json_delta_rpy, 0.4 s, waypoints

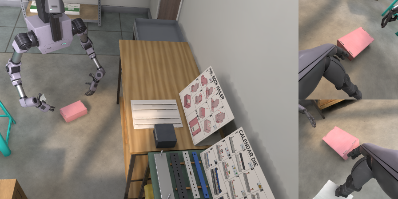R 114 -178 169, -62 39 -68, 77 45 -45, 96, tips 16 -8 123, 26 104 125, 5 106 125, -11 40 66, -27 38 59. L 117 213 169, -63 -38 -68, -77 45 46, 96, tips 15 12 123, 26 -105 124, 5 -106 125, -16 -107 122, -40 -102 103. Base. Camera 1719 -627 2039, -45 51 -73, 63 76 14

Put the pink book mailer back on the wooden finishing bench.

{"right": {"position": {"x": 2.8, "y": 21.5, "z": -50.2}, "rotation": {"roll": -0.4, "pitch": -0.2, "yaw": 0.0}, "thumb": {"thumb_x": -0.1, "thumb_y": 0.1, "thumb_z": 0.0}, "index": {"index_x": -0.2, "index_y": 0.9, "index_z": -0.8}, "middle": {"middle_x": 0.0, "middle_y": -0.5, "middle_z": -0.1}, "ring": {"ring_x": -0.2, "ring_y": -0.5, "ring_z": -0.7}, "little": {"little_x": -0.3, "little_y": -0.1, "little_z": 0.1}}, "left": {"position": {"x": 2.9, "y": -12.5, "z": -50.2}, "rotation": {"roll": 0.3, "pitch": -0.2, "yaw": 0.0}, "thumb": {"thumb_x": -0.1, "thumb_y": 0.6, "thumb_z": 0.2}, "index": {"index_x": -0.2, "index_y": 0.2, "index_z": 0.1}, "middle": {"middle_x": 0.0, "middle_y": 0.2, "middle_z": 0.0}, "ring": {"ring_x": 0.3, "ring_y": 0.0, "ring_z": 0.0}, "little": {"little_x": -0.3, "little_y": -0.1, "little_z": 0.2}}, "base": {"forward": 0.1, "left": -0.1, "turn_left": 0.0}}
